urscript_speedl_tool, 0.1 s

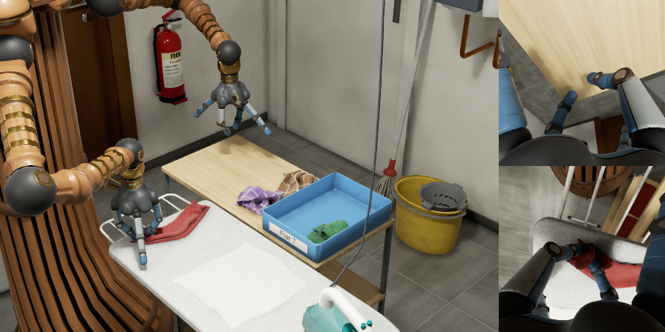R -352 1226 1655, -1 100 3, 97 0 23, 14, tips 0 -12 179, 146 0 158, 0 22 177, -143 0 160. L -86 1145 2160, 0 100 0, -50 0 -87, 34, tips 0 27 179, 146 0 157, 0 -27 179, -146 0 158. Base. Camera 2124, -1 52 86, 100 2 0

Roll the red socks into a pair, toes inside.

speedl(in_tool([-0.002, 0.016, 0.004, 0.00, 0.00, 0.00]), a=5) # right
rq_move(237) # right
set_thumb([0.000, 0.000, 0.000]) # right
set_index([0.000, 0.000, 0.000]) # right
set_middle([0.000, 0.000, 0.000]) # right
set_ring([0.000, 0.000, 0.000]) # right
speedl(in_tool([0.000, 0.000, 0.000, 0.00, 0.00, 0.00]), a=5) # left
rq_move(210) # left
set_thumb([0.000, 0.000, 0.000]) # left
set_index([0.000, 0.000, 0.000]) # left
set_middle([0.000, 0.000, 0.000]) # left
set_ring([0.000, 0.000, 0.000]) # left
set_base([0.000, 0.000, 0.00])
